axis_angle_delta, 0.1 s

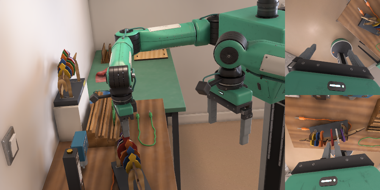R 645 -40 209, 0 0 -100, -22 -97 0, 13. L 529 348 374, 0 -1 -100, -1 -100 1, 110. Camera 1054 951 852, -40 -81 -43, -88 47 -7

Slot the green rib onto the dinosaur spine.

right position: -0.3 -0.7 3.6; rotation: -0.04 0.03 -1.00 1.5; gripper: 3.4
left position: 0.0 0.0 0.0
